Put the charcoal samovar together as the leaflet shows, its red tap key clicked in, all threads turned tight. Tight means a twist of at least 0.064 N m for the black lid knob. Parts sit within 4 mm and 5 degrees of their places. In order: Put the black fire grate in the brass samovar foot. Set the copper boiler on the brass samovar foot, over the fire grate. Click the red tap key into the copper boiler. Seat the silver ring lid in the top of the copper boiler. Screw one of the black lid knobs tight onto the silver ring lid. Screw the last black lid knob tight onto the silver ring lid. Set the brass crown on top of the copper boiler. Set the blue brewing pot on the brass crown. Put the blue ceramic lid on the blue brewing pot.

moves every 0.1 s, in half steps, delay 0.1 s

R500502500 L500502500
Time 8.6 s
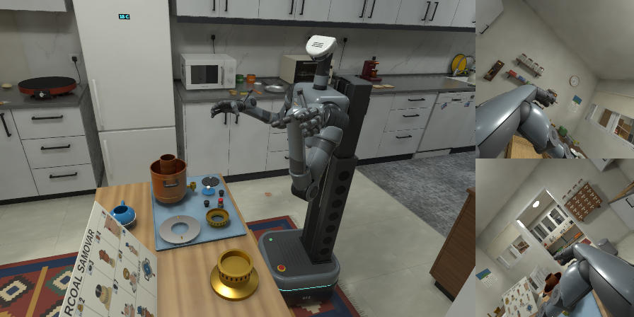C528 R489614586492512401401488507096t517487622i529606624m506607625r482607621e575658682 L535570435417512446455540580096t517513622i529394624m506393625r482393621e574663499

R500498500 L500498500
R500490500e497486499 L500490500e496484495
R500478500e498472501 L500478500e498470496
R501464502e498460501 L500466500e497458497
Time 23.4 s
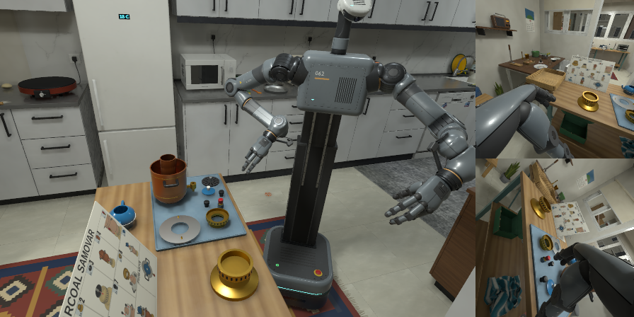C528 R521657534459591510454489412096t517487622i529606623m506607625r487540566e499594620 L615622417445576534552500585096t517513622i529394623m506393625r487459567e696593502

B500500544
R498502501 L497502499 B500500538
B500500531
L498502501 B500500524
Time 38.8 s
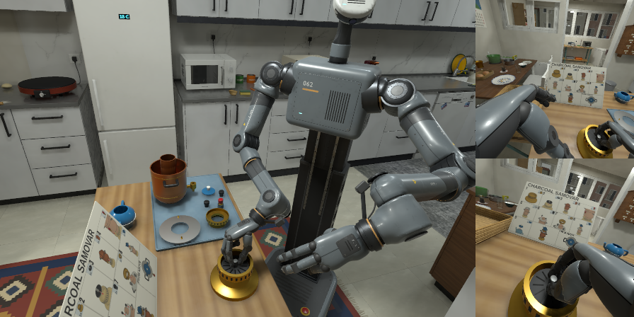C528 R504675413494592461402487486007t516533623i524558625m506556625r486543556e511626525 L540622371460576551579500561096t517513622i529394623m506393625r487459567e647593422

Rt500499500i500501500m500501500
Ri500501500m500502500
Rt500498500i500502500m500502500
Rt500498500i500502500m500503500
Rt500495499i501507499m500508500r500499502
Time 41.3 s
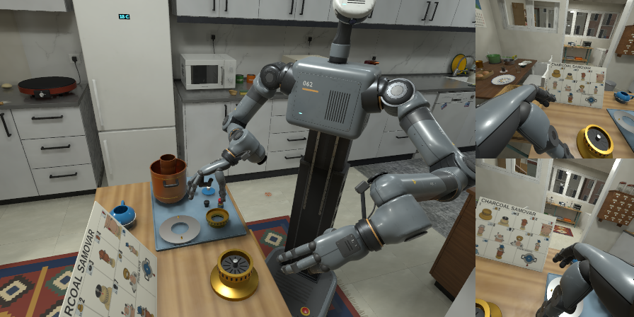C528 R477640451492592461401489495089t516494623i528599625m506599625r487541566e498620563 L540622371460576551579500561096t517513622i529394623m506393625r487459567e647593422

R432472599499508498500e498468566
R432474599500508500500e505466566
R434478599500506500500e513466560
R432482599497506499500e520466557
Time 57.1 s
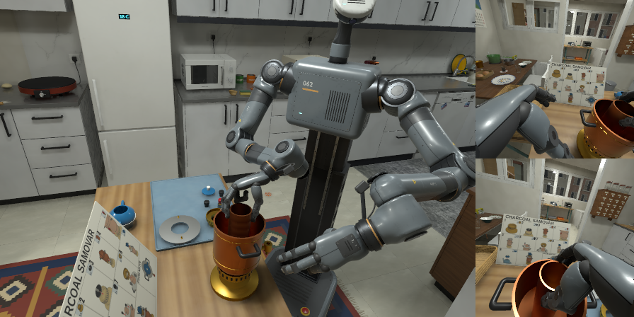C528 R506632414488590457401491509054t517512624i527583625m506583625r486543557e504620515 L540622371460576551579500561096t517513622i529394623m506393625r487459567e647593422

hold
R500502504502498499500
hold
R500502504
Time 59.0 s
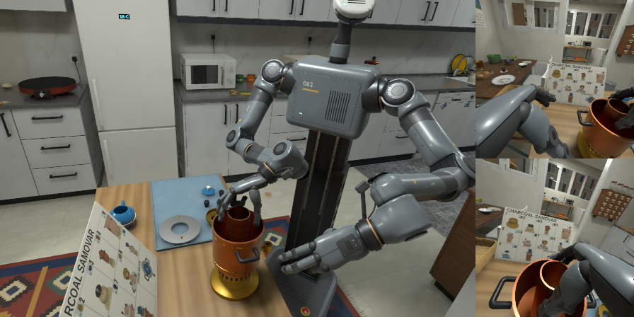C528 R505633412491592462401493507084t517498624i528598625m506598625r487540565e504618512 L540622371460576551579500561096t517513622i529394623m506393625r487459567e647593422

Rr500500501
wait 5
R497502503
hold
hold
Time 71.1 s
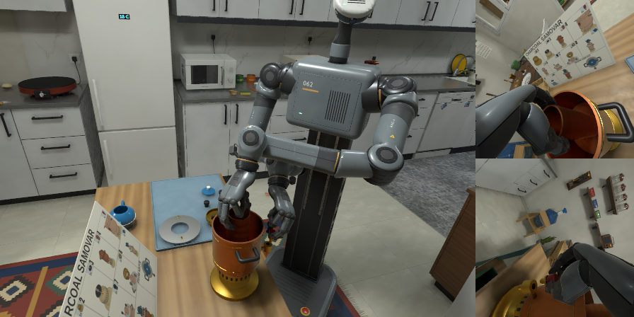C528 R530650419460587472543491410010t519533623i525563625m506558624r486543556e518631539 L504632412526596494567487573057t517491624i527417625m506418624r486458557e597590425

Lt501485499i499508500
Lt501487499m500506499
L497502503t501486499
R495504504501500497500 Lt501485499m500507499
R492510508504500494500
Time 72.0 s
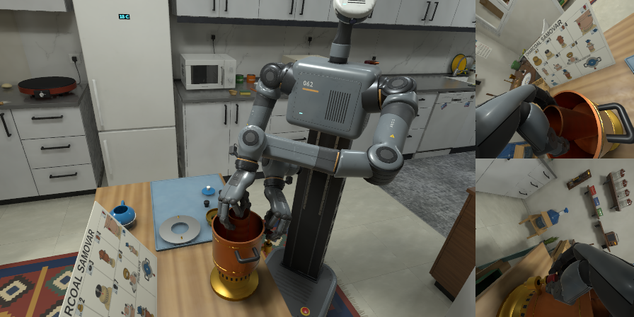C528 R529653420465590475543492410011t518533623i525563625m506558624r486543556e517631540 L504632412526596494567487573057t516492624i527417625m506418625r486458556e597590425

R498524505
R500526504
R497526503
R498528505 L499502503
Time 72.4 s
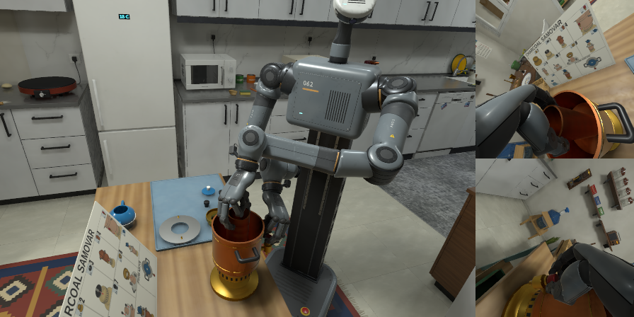C528 R528656420466591475543491410010t517533623i525562625m506558624r486543556e517631541 L504632412526596494567487573057t517491624i527417625m506418625r486458556e597590425

R498532505
R497526503
R500522504t508548469i498473487m500476485
R500516504 Lt502484499
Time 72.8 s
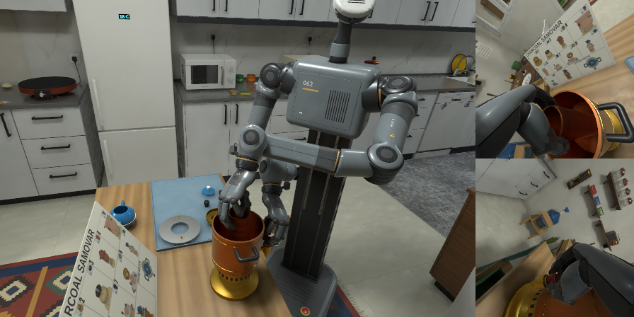C528 R528658420465590474543491410010t516533623i525562624m506558624r486543556e517631541 L504631413526596493567487573058t517492624i527417625m506418624r486458556e597590425

R498508505
R500500504
R500496504
R502494504
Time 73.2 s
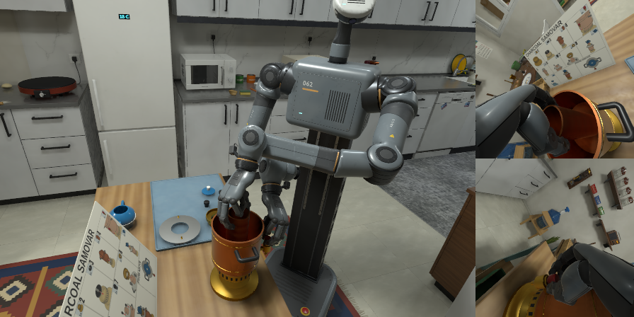C528 R528658420466590475543492410011t516533623i525562624m506558624r486543556e517631541 L503631412525596493567487573058t517492624i527417625m506418624r486458556e597590425

R501494502 Lt501483499i499509499
hold
hold
hold
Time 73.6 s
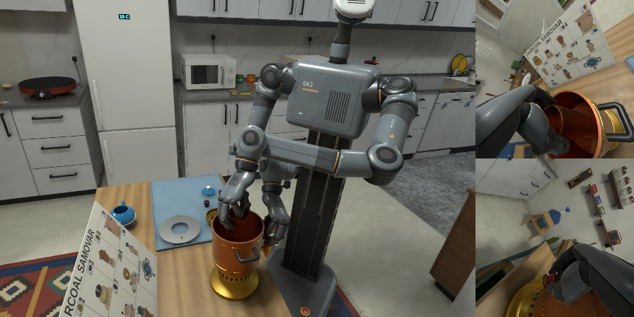C528 R528657420466591476543492410011t516533623i525562625m506558624r486543556e517631541 L504632412526596494567486573057t517491624i527417625m506418625r486458556e597590425

R498500505t504528489i499486495m500487494 Lt501492500i500505500m500504500
R498504505t501500500i500499500m500499500 Lt500501500i500501500m500501500
Rt500499500i500501500m500501500 Li500499500m500499500
Rt499499500i500501500m500501500 Lt500501500i500498500m500498500
Rt499499499i500502499m500502499 Lt500502500i500498500m500498500
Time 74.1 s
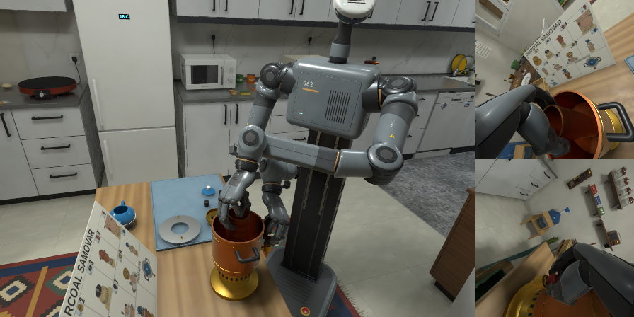C528 R528657420466591475543492410015t517531624i525564625m506560625r486543556e517631541 L504632412526596494567486573060t517493624i527416625m506417625r486458556e597590425

Rt500499499i500502499m500502499 Lt500502500i500497500m500497500
Rt500492500i501508500m500509500r500499504 Lt500508500i501492500m500491500r500501504
Rt501491500i501510500m500512499r500497506 Lt500507500i501492500m500490500r500502506
Rt501494500i501506500m500509500r500497507 Lm500493500r500502508
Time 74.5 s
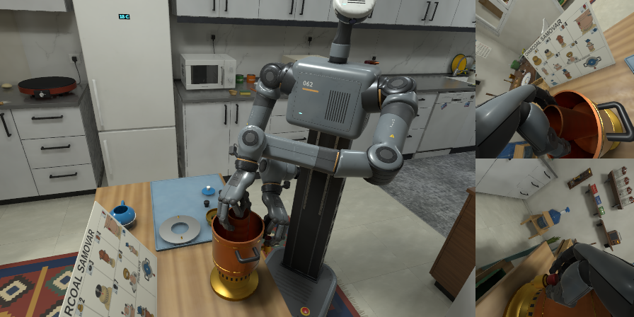C528 R528658420466591475543492410021t516528623i525568624m506564624r486543557e517631541 L504632412526596494567486573067t517496624i527412625m506413625r487458557e597590425

R499502503t500498500i500501500m500503500r500499506 Lt500501500
R507486506t500496501i500502501m500504501r500500504 L499486503t500494500i499506500m500507500r500500505
R520456511t500490500i501508500m500509500r500500503 L499458503t500489500i499511500m500512500
R524432529502498499500t500487500i501512500m500513500 L506444499504498505500t500489500i499511500m500512500
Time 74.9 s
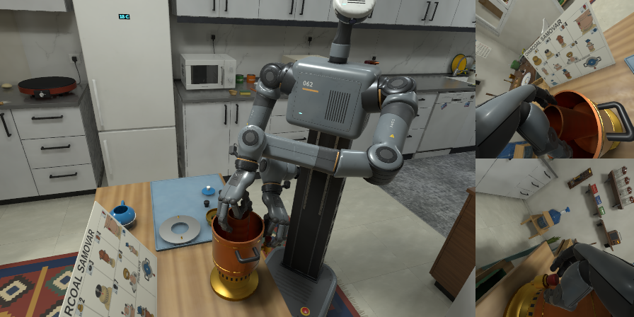C528 R529656420466591475543492410035t517521623i526574625m506572624r487540565e517631541 L504631412526596494567486573076t517500624i528408625m506407625r487460565e597590425

R517420554504494498500i501509500 L519450494510492518500t500490500i499511500m500512500
R495426574505490496500 L530470489516488526500t500491500i500499500m500505500e573514477
R463440586508488492500 L535492485521486532500t500497500i500497500m500505500e589530483
R433462586509486492500 L533510486522484536500t500498500e592542495
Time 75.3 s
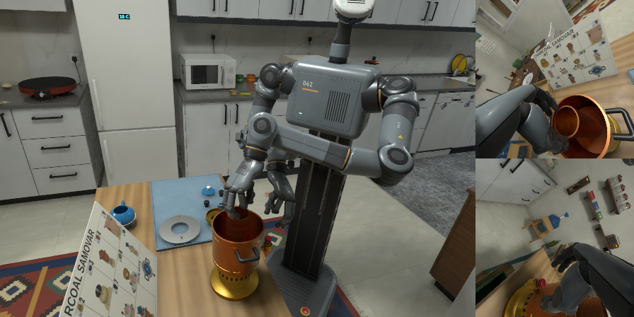C528 R532640430468592475547493412059t517509623i527585625m506585624r487540567e515630545 L507621411515599502565488575050t517487624i527420625m506422625r487460567e603590422

R413480581510484493500 L531516486522484536500t500502500i500500499m500501500
R400496576512484493500e457478536 L529518487522484536500t500488498i499508499m500506498r500500499
R394506572511484491500e462476532 L527518488524484535500t500498500i500502500m500500499r500501500
R396514563511482491500e462474523 L528518490522484536500t500498500i500505500m500499500r500501500
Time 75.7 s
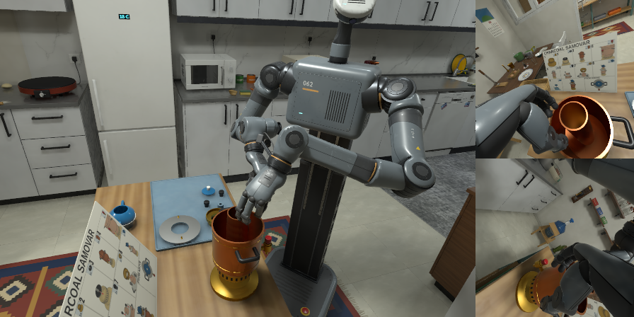C528 R519634445474594478555495417060t517509623i527585625m506585624r487540567e506626559 L512622408491598517559492580049t517486624i527417624m506424625r487460567e621599423

R393522560511482491500e460474513 L528520490522484536500i500503501r500500501
R393528555511482491500e460476504 L528522490522484536500i500504500r500499500
R393534551511480491500e458476494 L526524491522484536500
R396540546511480491500e457478482 L528526490522484536500
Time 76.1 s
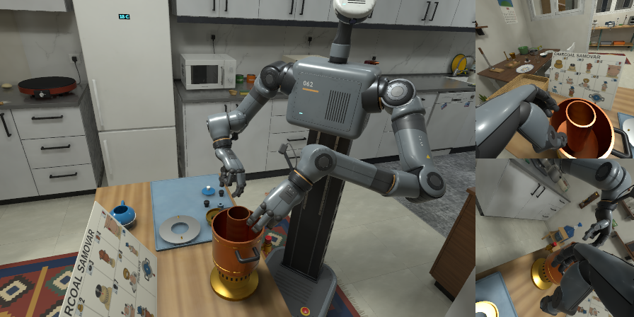C528 R494638459484597483567498426060t517509623i527585625m506585624r487540567e500620568 L518626405459585532550492586042t517482624i526423625m506424624r487460567e636609431

R397546543511482491500e456480473 L528528490525484537500
R399550540511482491500e456480465 L528528490521484534500
R401554534510482493500e456480454 L526528491516486528500
R404562529510482493500 L519522494512492517500
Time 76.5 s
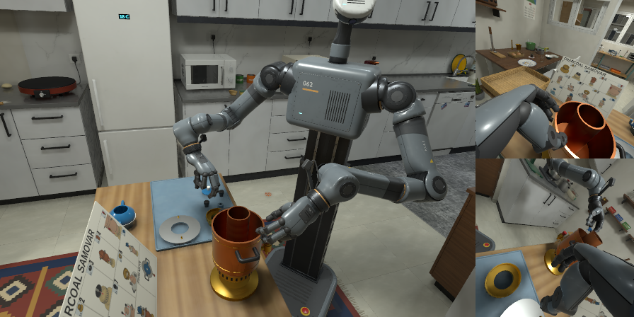C528 R472647468493599489577499436060t517509623i527585625m506585624r487540567e492615566 L524631402434565538542490590042t517482624i526424625m506424625r487459567e647617442

R406570526510482493500 L506512499505496507500
R412576519510484493500
R418582512508486494500
R431580506507488497500
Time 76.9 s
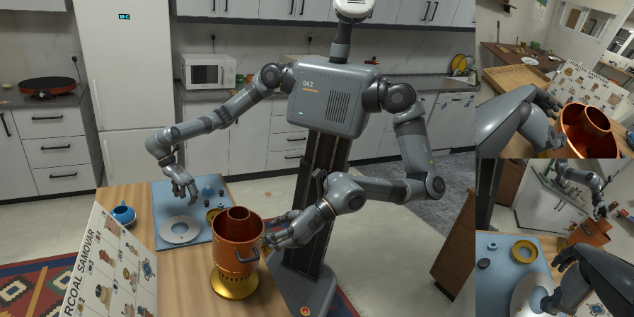C528 R455659472499600494584498446060t517509623i527585625m506585624r487540567e484611555 L527633400427557538539488591042t517482624i526424625m506424625r487459567e650619447

R446570502505490498500
R462558499504494498500
R476544500503496501500
R486530502
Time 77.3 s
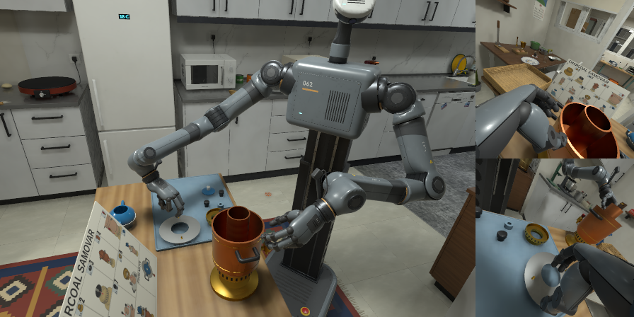C528 R441676472504600499588496453060t517509623i527585625m506585624r487540567e479606537 L526633400428557538539488591042t517482624i526424625m506424625r487459567e650619447

R495516502501500502500
hold
R499502503
hold
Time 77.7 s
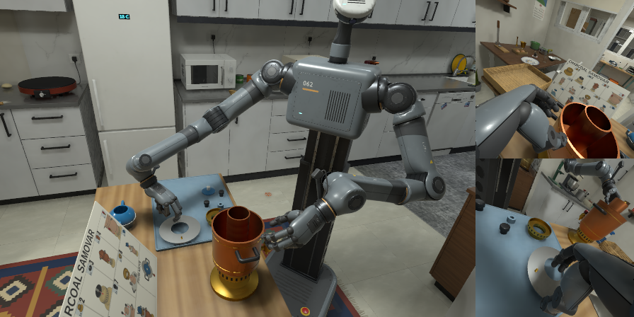C528 R439680472503600500589497454060t517509623i527585625m506585624r487540567e479605533 L526633400428557538539488591042t517482624i526424625m506424625r487459567e650619447

hold
hold
R498504501
hold
hold
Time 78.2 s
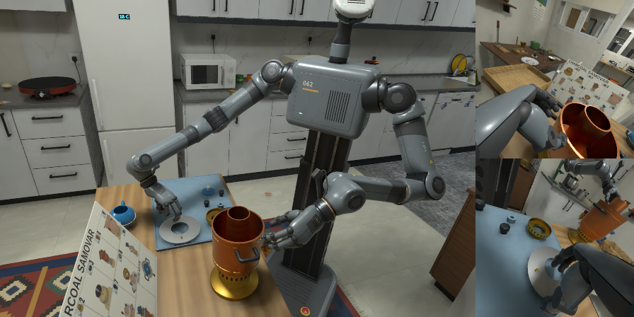C528 R439680472502600500589498454060t517509623i527585625m506585624r487540567e479605532 L526633400428557538539488591042t517482624i526424625m506424625r487459567e650619447

hold
R499514498498500501500
R499524494498502501500
R500536491498502501500
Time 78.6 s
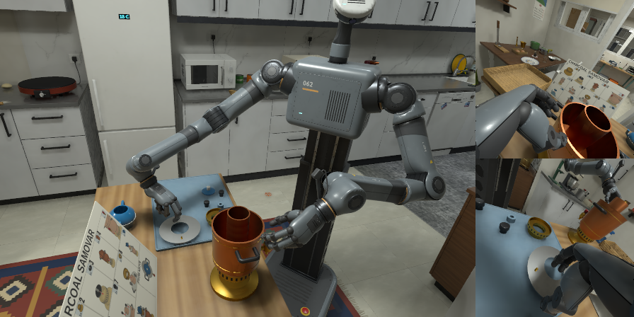C528 R439680472502600499589498454060t517509623i527585625m506585624r487540567e479605532 L526633400428557538539488591042t517482624i526424625m506424625r487459567e650619447

R499540494497500503500
R499538498
R498528501
R497514503500500500500
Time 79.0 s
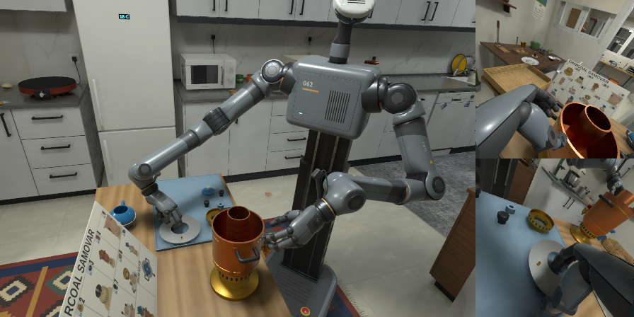C528 R439688470501600498588498453060t517509623i527585625m506585624r487540567e480604525 L526633400428557538539488591042t517482624i526424625m506424625r487459567e650619447

hold
hold
Rt500504500i500498499m500497500
Rt500507500i500496499m500495500
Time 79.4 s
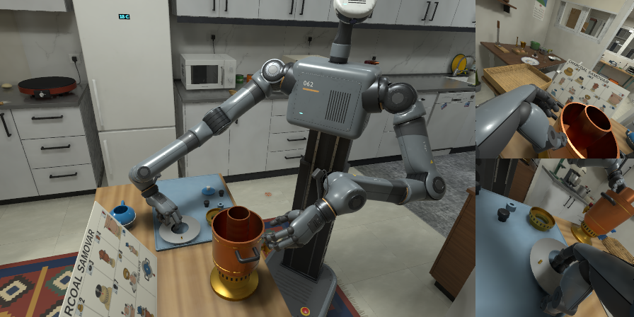C528 R439689470501600498588499453060t517509623i527585625m506585624r487540567e480603522 L527633400428557538539488591042t517482624i526424625m506424625r487459567e650619447

Ri500495500
Ri499495500m500495500
Ri499495500m500495500
Ri500495500m500495500
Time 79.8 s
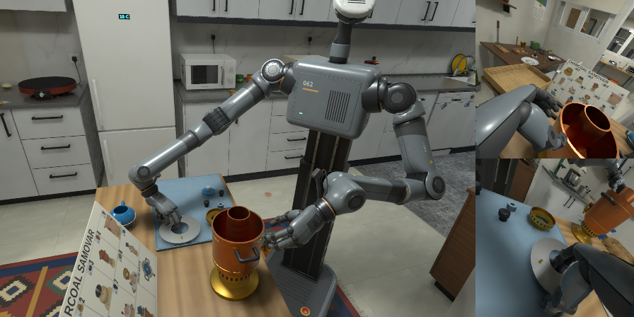C528 R438689470500600498588499453053t516511623i527580624m506581624r487540567e480603522 L526633400428557538539488591042t517482624i526424625m506424625r487459567e650619447

Rt501501500i500495500m500495500
Rm500495500
Ri500501500m500495500
Rm500495500
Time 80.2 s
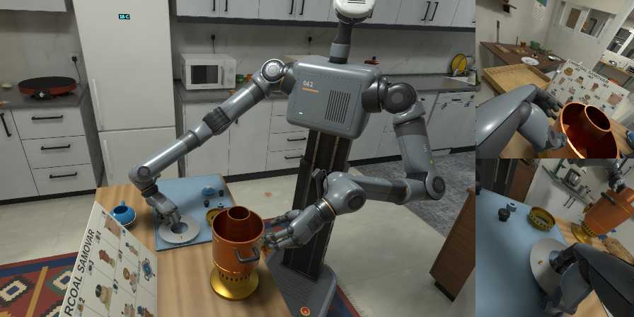C528 R439689470500600498588499453049t516511623i526575624m506577625r487540567e480603522 L526633400428557538539488591042t517482624i526424625m506424625r487459567e650619447

Rm500495500
Rt500502500m500495500
Rm500495500
Rm500494499
hold
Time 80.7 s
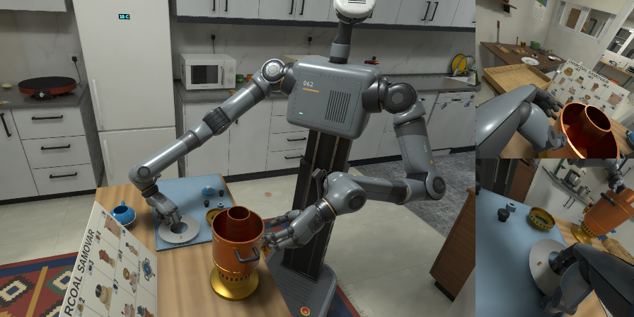C528 R439689470501600498588498453048t517510623i526577624m506573625r487540567e480603522 L527633400428557538539488591042t517482624i526424625m506424625r487459567e650619447

Rm500497499
Rt500511500i500496500m500497499r500500499
Rt501520498i499492499m500493497r500500497
Rt502526496i499489498m500489496
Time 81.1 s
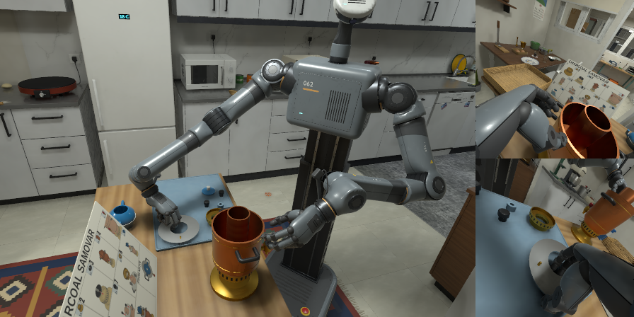C528 R439689470500600498588499453044t517512623i526575624m506572625r487540566e480603522 L527633400428557538539488591042t517482624i526424625m506424625r487459567e650619447

Rm500488496r500500497
Rt503525495i499491498m500486496r500500497
Rr500500497
Rt503525495r500500497
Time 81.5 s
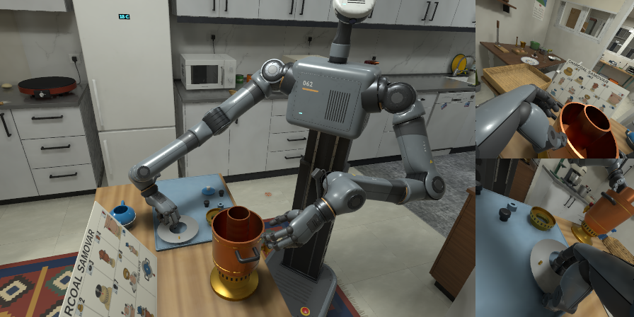C528 R438689470500600498588499453040t516514623i526572624m506571624r487540563e480603522 L526633401428557538539488591042t517482624i526424625m506424625r487459567e650619447

R503502501r500500497
R502474499
R500440500r500501498
R501412502t501518498i500494500m500489497r500501498
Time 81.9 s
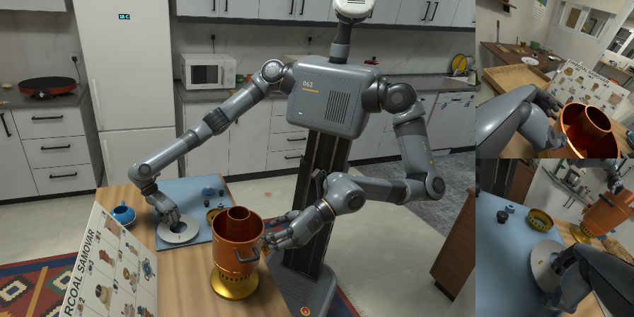C528 R439685469500600498588499453040t517515623i526572624m506571625r487540559e480605526 L526633400428557538539488591042t517482624i526424625m506424625r487459567e650619447

R506400499t501518497i500494499
R510400493t501521497i499492499m500488496r500501499
R512402488t501523496i499490498m500486495
R518404481t501524496r500502499
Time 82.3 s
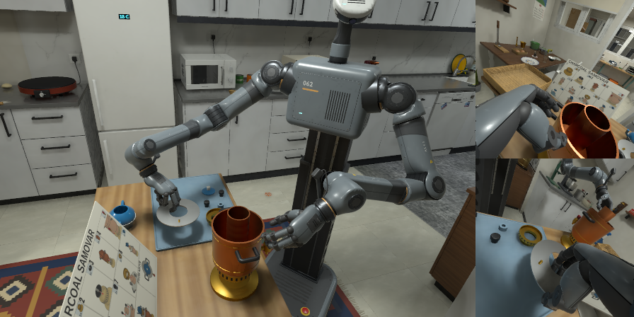C528 R440664468500600498588499453040t517515623i526573625m506571625r487541557e479606539 L526633401428557538539488591042t517482624i526424625m506424625r487459567e650619447

R523408477t501524495
R527410473
R534412468
R538416462e484476479
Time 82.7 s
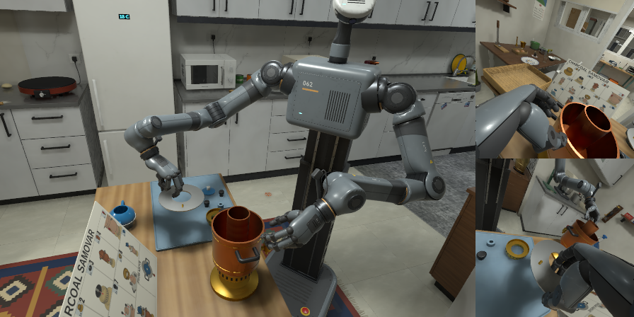C528 R446643463500600499589499454040t517515623i526572625m506571625r486543556e477604542 L526633400428557538539488591042t517482624i526424625m506424625r487459567e650619447

R543422457e479466476
R548428455e485474465
R553434451e494484452
R557440447
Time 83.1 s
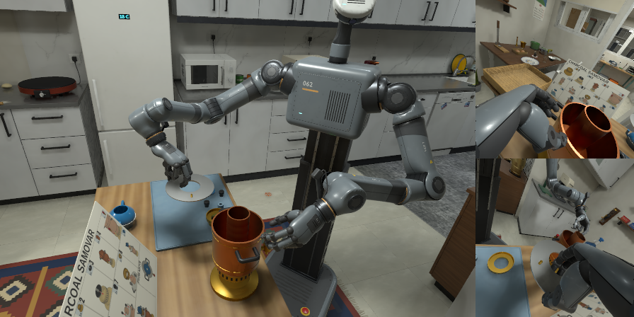C528 R456627453500600499589499454040t517516623i526572625m506571625r486543556e474599540 L526633400428558538539488591042t517482624i526424625m506424625r487459567e650619447

R560446443
R563454440
R564462437497500499500 L500502504
R566470436
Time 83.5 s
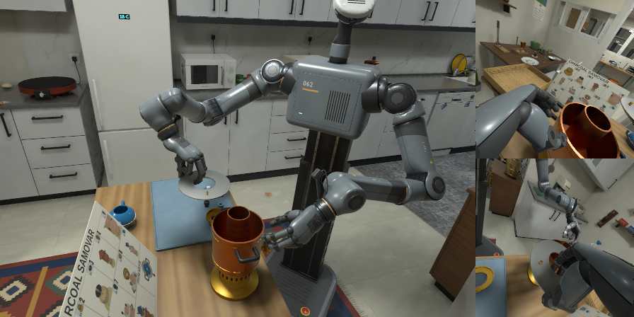C528 R469616439501600499589499454040t517516623i526572625m506571625r486543556e474597530 L526633400428557538539488591042t517482624i526424625m506424625r487459567e650619447

R570478435
R572490436
R571502437
R561518445
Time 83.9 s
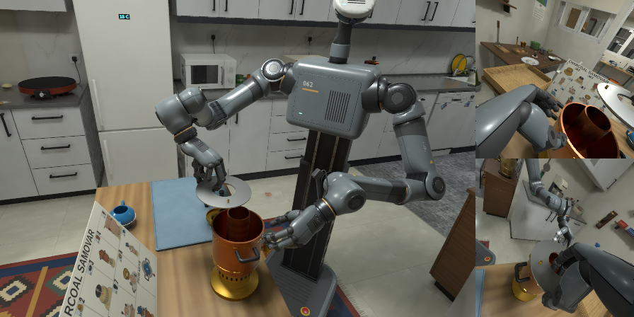C528 R482612426501600499589499454040t517516623i526572625m506571625r486543556e477596518 L526633400428558538539488591042t517482624i526424625m506424625r487459567e650619447

R549532457498500501500
R529540476
R511536495
R500524504 L497500508
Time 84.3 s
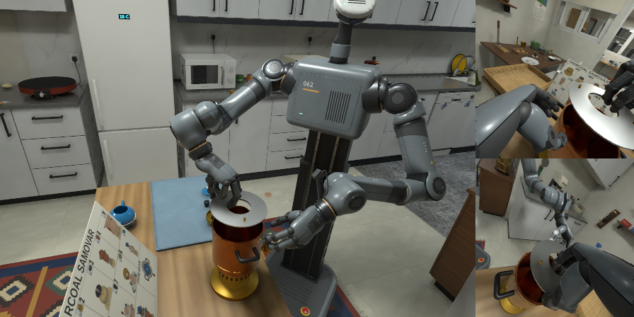C528 R493619415500600499589499454039t517516623i526573625m506571625r486543556e481597511 L527633400428557538539488591042t517482624i526424625m506424625r487459567e650619447

hold
hold
hold
L501502502
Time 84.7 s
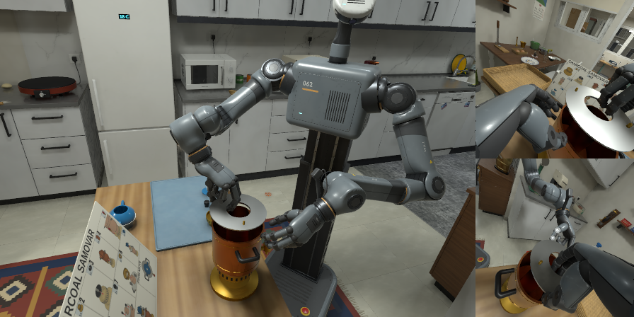C528 R493621416501600498589499454039t517516623i526573625m506571625r486543556e482598511 L526633401428558538539488591042t517482624i526424625m506424625r487459567e650619447

hold
hold
R500500504
R501498506
R503498507
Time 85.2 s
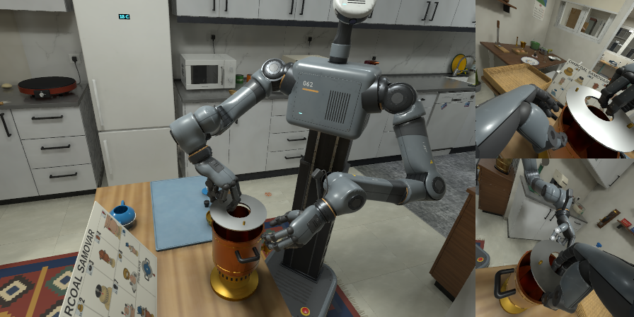C528 R493621415500600498589499454039t517516623i526573625m506571625r486543556e482598511 L526633400428557538539488591042t517482624i526424625m506424625r487459567e650619447

R501498506499500498500
hold
hold
hold
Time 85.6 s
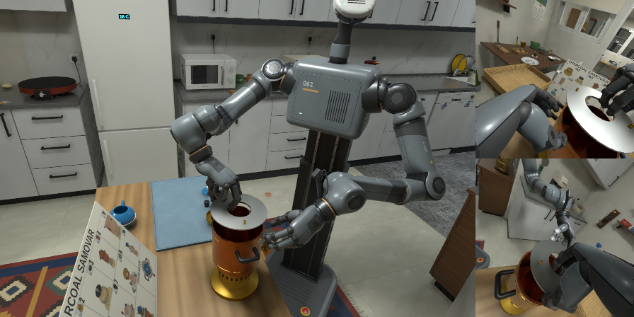C528 R493620416501600498589498454039t517516623i526573625m506571625r486543556e482598511 L526633400428557538539488591042t517482624i526424625m506424625r487459567e650619447

R502502505499496498500t503537489i499483495m500479491r500499501 L494498507501502502500
R504504509498492496500t506552478i498474491m500471486 L491494510499502503500
R507508510498490495500t506553477m500471485 L490492511
R507512510498490495500t507554476i498472491m500469485 L488492512
